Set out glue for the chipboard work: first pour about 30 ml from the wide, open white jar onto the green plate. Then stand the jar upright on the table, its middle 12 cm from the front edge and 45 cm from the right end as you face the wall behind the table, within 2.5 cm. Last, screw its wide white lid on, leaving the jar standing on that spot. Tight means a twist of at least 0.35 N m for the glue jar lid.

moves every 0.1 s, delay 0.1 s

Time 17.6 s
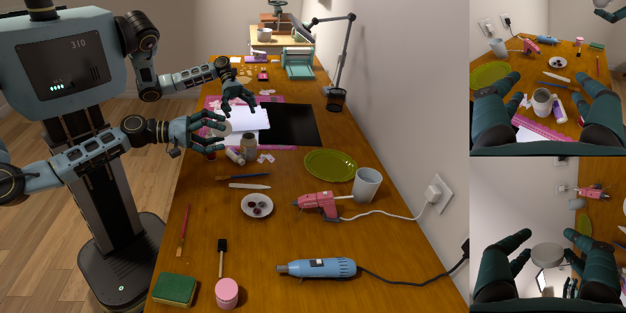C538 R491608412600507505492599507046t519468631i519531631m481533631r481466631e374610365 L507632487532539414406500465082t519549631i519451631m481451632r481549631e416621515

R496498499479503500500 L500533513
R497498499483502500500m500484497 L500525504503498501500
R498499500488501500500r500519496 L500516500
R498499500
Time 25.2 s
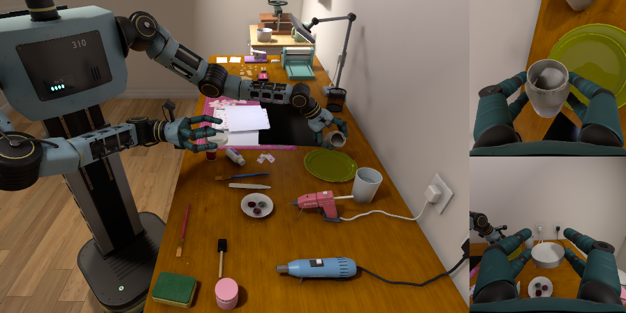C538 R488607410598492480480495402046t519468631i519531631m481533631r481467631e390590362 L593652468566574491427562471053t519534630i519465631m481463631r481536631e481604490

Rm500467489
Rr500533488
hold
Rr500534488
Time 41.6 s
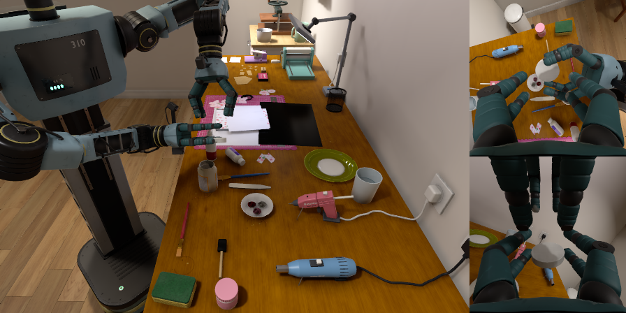C538 R487606410597482481475451417046t519468631i519531631m481532631r481468631e394585363 L488595417505586449403517519061t518539631i519462631m481462631r481538631e482544522

hold
L498499500500500500500
hold
hold
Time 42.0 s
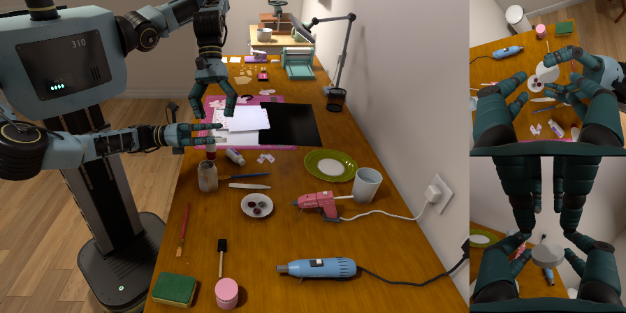C538 R487606410597483481475451417046t519468631i519531631m481532631r481468631e394585363 L488595417505585448403518519062t518539631i519461631m481461631r481539631e482543521

L499500500
hold
hold
L499502499
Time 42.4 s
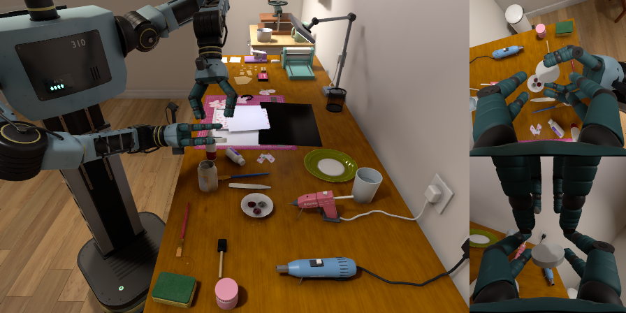C538 R487606410597483481475451417046t519468631i519531631m481532631r481468631e394585363 L488595416505585448403517519062t518539631i519461631m481461631r481539631e482543521

L499506496
L499512492500501501500
L500517489
L501522486501501501500
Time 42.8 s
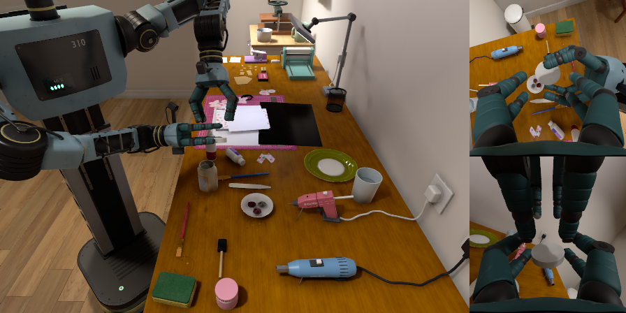C538 R487606410597483481475451417046t519468631i519531631m481532631r481468631e394585363 L488598415505585448403517519062t518539631i519461631m481461631r481539631e483541520

L502525485501501501500
L501523486
L500519488500501501500
L499514492
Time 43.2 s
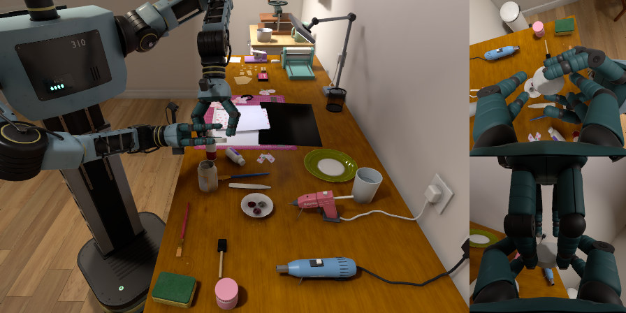C538 R487607410597483481475451417046t519468631i519531631m481532631r481468631e394585363 L489606410503586449403515521062t518539631i519461631m481461631r481539631e485536511

L499509495
hold
hold
hold
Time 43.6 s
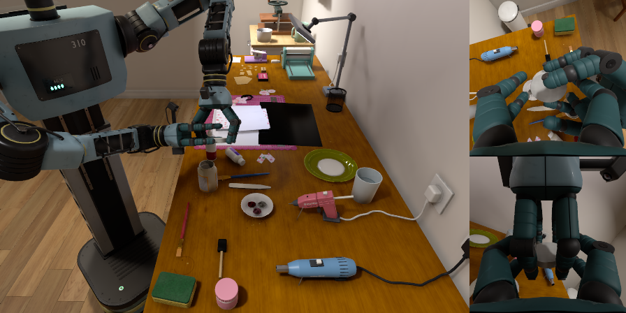C538 R487606410597483481475451417046t519468631i519531631m481532631r481468631e394585363 L489609408502586449403515521062t518539631i519461631m481461631r481539631e486534507

Lt500495500i500505500m500505500r500495500
L498499500t500488500i500512500m500512500r500488500
hold
Li500508500m500508500r500492500
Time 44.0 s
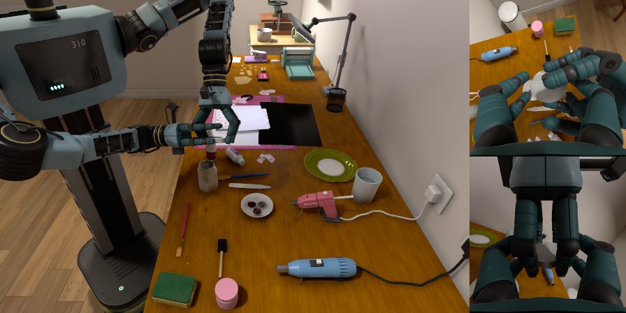C538 R487606410597483481475451417046t519468631i519531631m481532631r481468631e394585363 L489609408502586449403515521049t518532631i519467631m481467631r481533631e486534507

Lt500497499i500505499m500506499r500495499
Lt500491497i500513496m500513496r500487496
Lt500485496i500522493m500522493r500478493
Lt500485496i500522493m500522493r500478493
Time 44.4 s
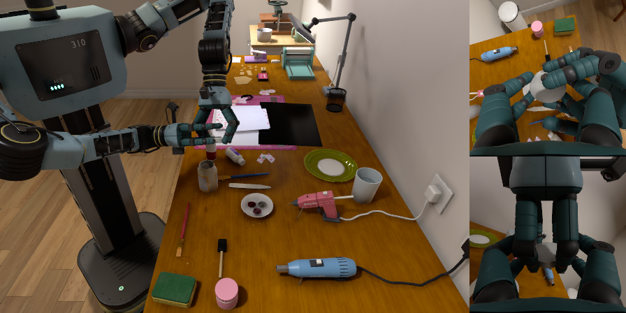C538 R487606410597482481475451417046t519468631i519531631m481532631r481468631e394585363 L489609408502586449403515521040t518529631i519472631m481473631r481527631e486534507

hold
hold
hold
hold
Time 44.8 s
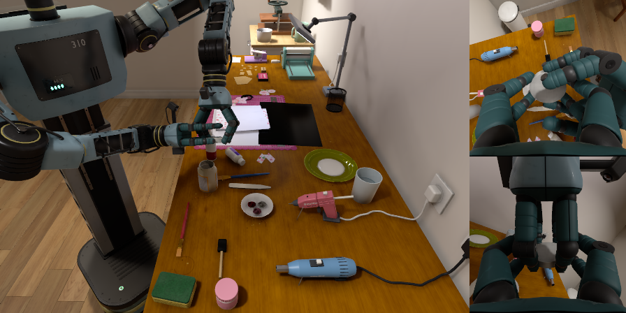C538 R487606410597482481475451417046t519468631i519531631m481532631r481468631e394585363 L489609408502586449403515521039t519528630i519473630m481473631r481527630e486534507

hold
hold
Rt500491500i500509500m500468489r500532489
Rm500469490r500531490
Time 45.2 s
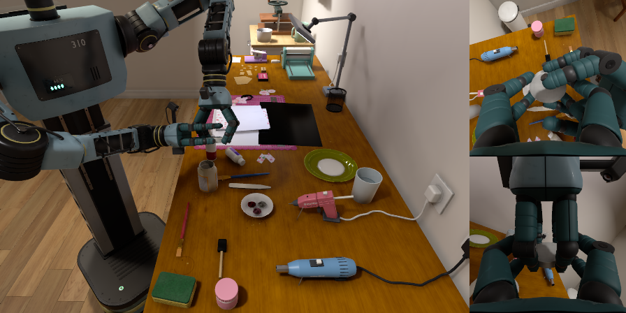C538 R487606410597482481475451417047t519468631i519531631m481532631r481468631e394585363 L489609408502586449403515521039t519528630i519473630m481473631r481527630e486534507

Rm500471491r500530491
Rm500472491r500528491
Rm500473492r500527492
Rm500474492r500526492 L499499501
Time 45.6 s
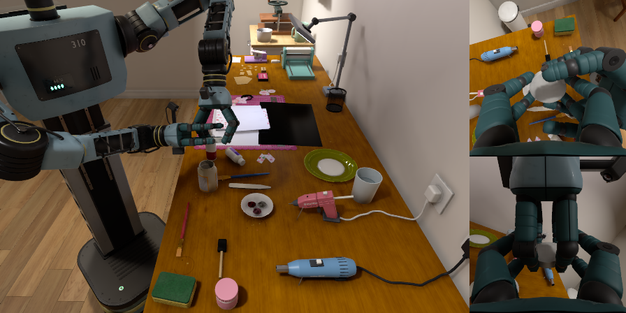C538 R487606410597482481475451417063t519460631i519540631m481533631r481467631e394585363 L489609408502586449403515521039t519528630i519473630m481473631r481527630e486534507

Rm500475493r500525493
Rm500477493r500523493
Rm500478494r500522494
Rm500480494r500521494
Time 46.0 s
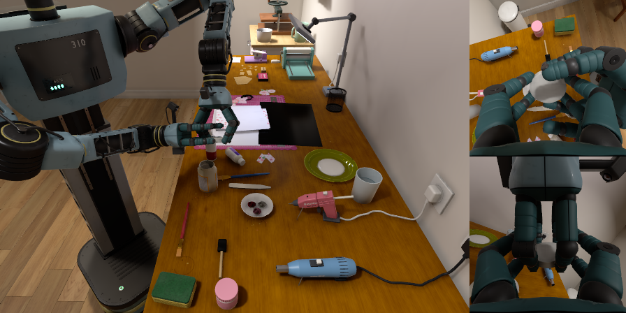C538 R487606410597482481475451417064t519460631i519540631m481532631r481467631e394585363 L489609408502586449403515521039t519528630i519473630m481474631r481527630e486535507

Rm500481495r500520495
Rm500482496r500519495
Rm500484496r500518496
Rm500485497r500517496
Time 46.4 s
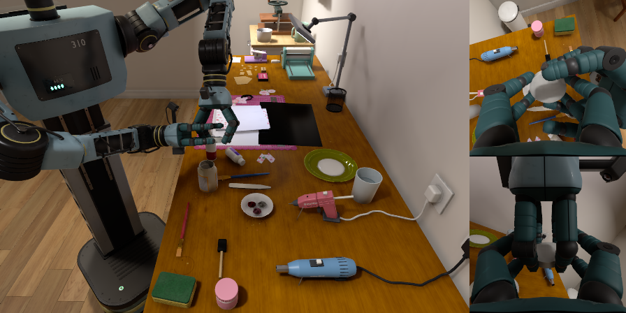C538 R487606410597482481475451417064t519460631i519540631m481533631r481467631e394585363 L489609408502586449403515521039t519528630i519473630m481474631r481527630e486535508

Rm500486497r500516496
Rm500488497r500514497
Rm500489498r500513497
Rm500490498r500512498
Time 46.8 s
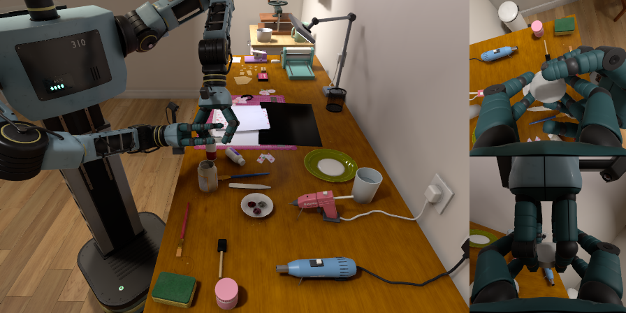C538 R487606410597482481475451417064t519460631i519540631m481533631r481466631e394585363 L489609408502586449403515521039t519528630i519473630m481474631r481527630e486535507

Rm500492499r500511498
Rm500493499r500510498
Rm500494499r500508499
Rm500495499r500507499
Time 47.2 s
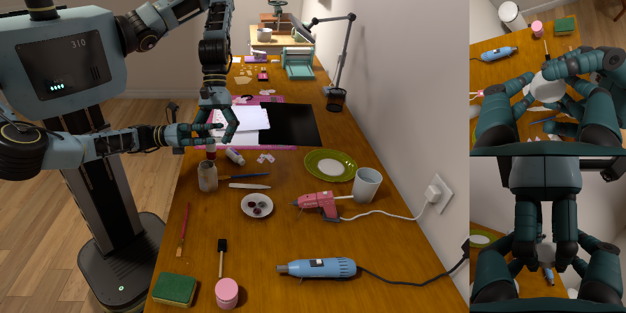C538 R487606410597482481475451417064t519460631i519540631m481533631r481466631e394585363 L489609408502586449403515521039t519528630i519473630m481474631r481527630e486535507

R496500500t500495500i500506500m500502500r500501500
R491501501m500505501r500498500
R484503503m500506501r500496500 L498500501501500500500
R475505505t500498500m500508500r500494500 L497502504503500500500
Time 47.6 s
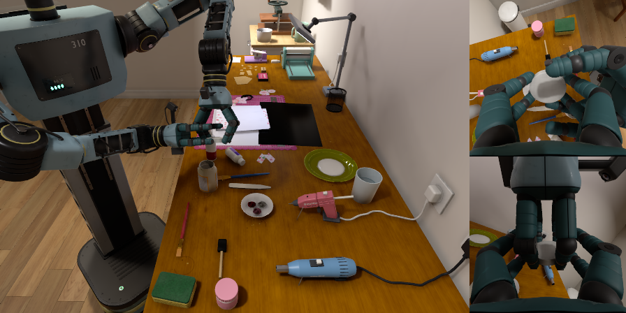C538 R486607410597483481475451417072t519456631i519544631m481536631r481465631e394585363 L489609408502586449403515521039t519528630i519473630m481474631r481527630e486535508

R468510508502499501500t500496500i500504500m500511500r500488500e493506494 L494506509506500500500
R463517512505498503500t500496500i500504500m500510500r500488500e491510495 L491510516510500500500
R461525515508496505500e486519496 L488515522514499500500
R462533519511495507500e479529498 L486519528518499501500
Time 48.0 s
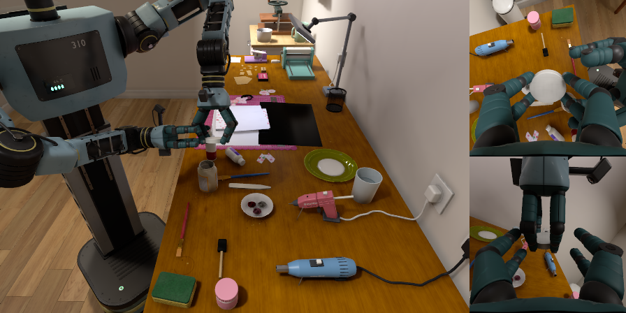C538 R475611413597486482477453415079t519452631i519548631m481547631r481454631e391587361 L487612412502590456403513522039t519528630i519473630m481474631r481527630e486534507

R464539521514494509500e479530500 L485523531520499501500
R467543523517493510500e481527503 L485526531521500501500
R468546523518492511500e484523503 L486529529519500501500
R469546523518492511500e480525504 L487532526517500501500
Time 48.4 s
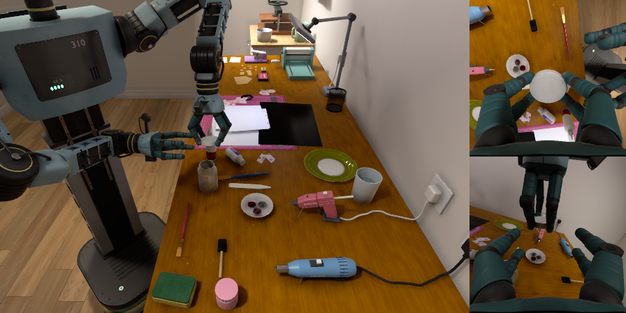C538 R463625421599499488488467406081t519451631i519549631m481549631r481452631e385597360 L483620422501597478403507523039t519528630i519473630m481474631r481527630e486530503

R471547522517492511500e475527504 L488536523514500501500
R474546521516493510500 L490540519511500500500
R481546519515493509500 L492540516508500500500
R492545516513494508500 L493537513506500500500
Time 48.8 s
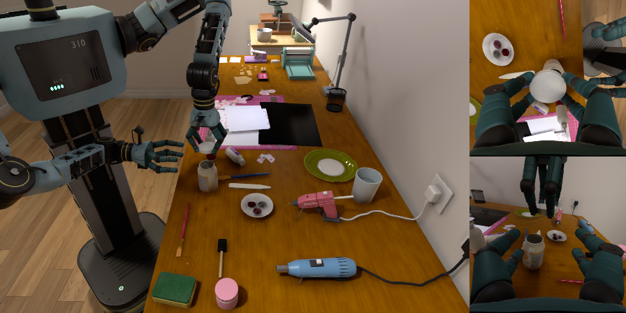C538 R454642428599512498500486401081t519451631i519549631m481549631r481451631e377606362 L479633431500600494403502524039t519528630i519473630m481474631r481527630e488530494

R503542511510495507500e500509511 L495530510505500500500
R512536507507496505500e506506513 L496522507
R515528504e507504512 L497514504502496500500e504509492
R513520502503499502500e506503510 L497507502501488500500e505513503
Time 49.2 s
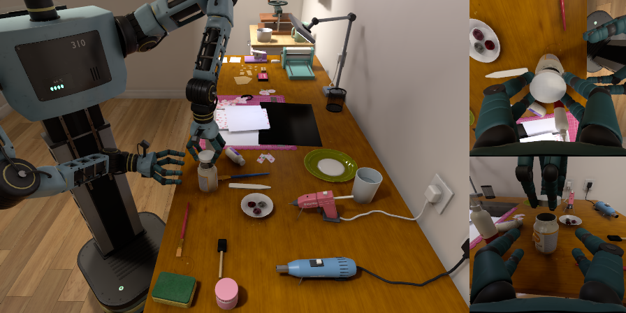C538 R456656432598519505506498400081t519451631i519549631m481549631r481451631e376610366 L478644434500600499403500524039t519528630i519473630m481474631r481527630e490533486

R509513500e504501506 L498502501500476500500e505511507
Re502500503 L498500501500464500500
L499499500500455500500
L499499500500451500500
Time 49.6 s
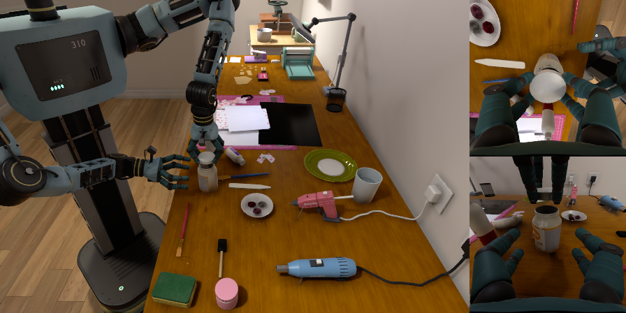C538 R459661433598520506506500400081t519451631i519549631m481549631r481451631e377611369 L478645434500600500400500493039t519528630i519473630m481474631r481527630e491536487

L499499500500453500500
L498499500500460499500
L498499500500472499500
L498499500500485500500
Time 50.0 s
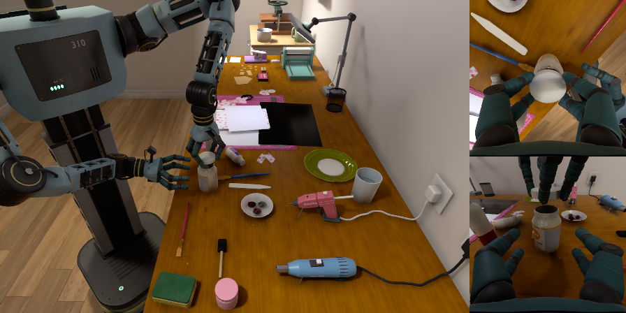C538 R459661433598521506506500400081t519451631i519549631m481549631r481451631e377611369 L478645434500600500417500444039t519528630i519473630m481474631r481527630e492537488

L499499500500494500500
hold
hold
hold
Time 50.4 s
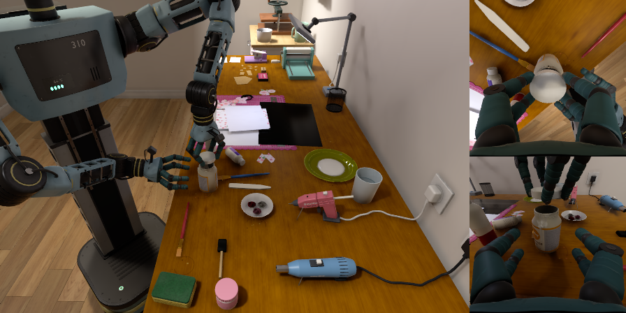C538 R459661433598521506506500400081t519451631i519549631m481549631r481451631e377611369 L478645434500600500423500436039t519528630i519473630m481474631r481527630e492537488

R503500501500499500500t500502500i500497500m500498500r500503500
R508501501t500506500i500489500m500491500r500511500
R515503502t500503500i500495500m500497500r500505500
R522505502t500500499i500501500m500500499r500499500
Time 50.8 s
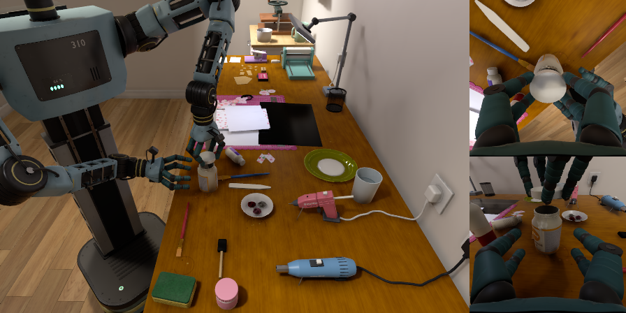C538 R461661433598521507507500400073t519454631i519544631m481545631r481456631e378611370 L478645434500600500423500437039t519528630i519473630m481474631r481527630e492537488

R527506503t500498500m500503500
R530506503
R527505502m500501500
R522504502
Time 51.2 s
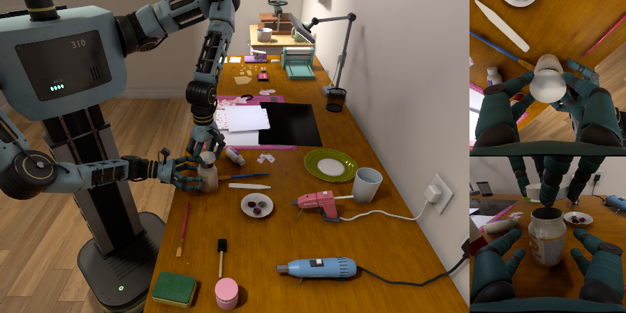C538 R471663434598520507507500400077t519453631i519547631m481547631r481454631e381611375 L478645434500600500423500437039t519528630i519473630m481474631r481527630e492537488

R514502501
R509501501
hold
hold
